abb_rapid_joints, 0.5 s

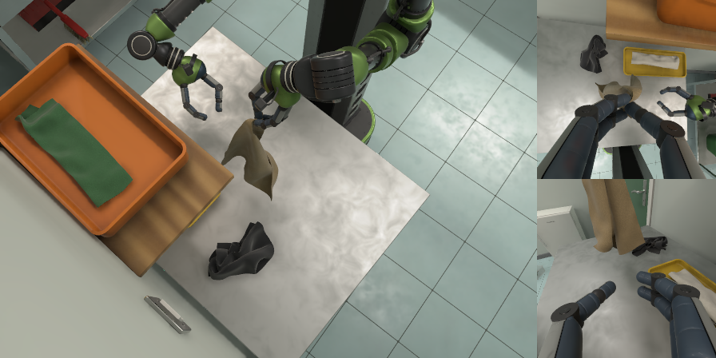R joints 8 1 74 60 -114 -11, 435 -59 988, 28 86 -42, 95 -31 0, 28, tips 0 -23 145, 12 22 146, -12 22 147. L joints 1 -9 139 50 -102 101, 427 122 1201, 38 -15 -91, -7 -99 13, 0, tips 0 6 145, 12 -3 147, -12 -4 147. Torso joints 842. Base. Camera 729 413 2141, -21 -19 -96, -66 75 0
T_ROB_R: MoveAbsJ [8.3,0.5,74.2,60.4,-114.2,-10.8], vmax, fine, tool0;
T_ROB_R: g_MoveTo 28.1;
T_ROB_R: Set_thumb [0.0,-23.3,145.5];
T_ROB_R: Set_index [11.5,21.8,146.5];
T_ROB_R: Set_middle [-11.5,22.0,147.1];
T_ROB_L: MoveAbsJ [1.0,-9.5,138.8,50.3,-102.0,101.3], vmax, fine, tool0;
T_ROB_L: g_MoveTo 0.0;
T_ROB_L: Set_thumb [0.0,6.0,145.2];
T_ROB_L: Set_index [11.5,-3.3,147.4];
T_ROB_L: Set_middle [-11.5,-3.7,147.3];
Set_torso [842.3];
Set_base [0.0,0.0,0.0];

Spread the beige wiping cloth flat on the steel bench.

T_ROB_R: g_MoveTo 28.4;
T_ROB_R: Set_thumb [0.0,-23.4,145.4];
T_ROB_R: Set_index [11.5,21.9,146.4];
T_ROB_R: Set_middle [-11.5,21.8,146.8];
T_ROB_L: MoveAbsJ [0.0,-9.1,138.2,49.0,-108.4,85.4], vmax, fine, tool0;
T_ROB_L: Set_thumb [0.0,-19.0,129.8];
T_ROB_L: Set_index [11.5,17.4,135.6];
T_ROB_L: Set_middle [-11.5,18.0,135.1];
